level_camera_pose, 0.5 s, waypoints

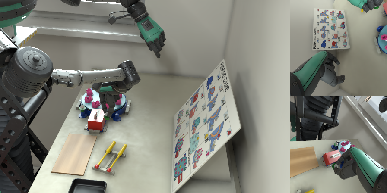R -95 684 1042, -1 100 0, -57 -1 82, 3, tips 15 33 124, 16 57 125, 7 44 65, -10 41 57, -21 40 52. L 66 553 1287, 32 88 34, -48 -15 86, 25, tips 15 -19 124, 15 -74 126, 6 -44 74, -10 -40 66, -22 -39 60. Base. Camera 1549, 3 51 86, 100 -5 0
R476671511499600500443499582003t500500500i500500500m500500500r500500500l500500500 L517638572532588534452485586025t500500500i500500500m500500500r500500500l500500500 B500500500

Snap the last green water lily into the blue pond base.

R484674531501600500443500582000t501511497i502490497m500501497r500501499 Li500501500r500500499
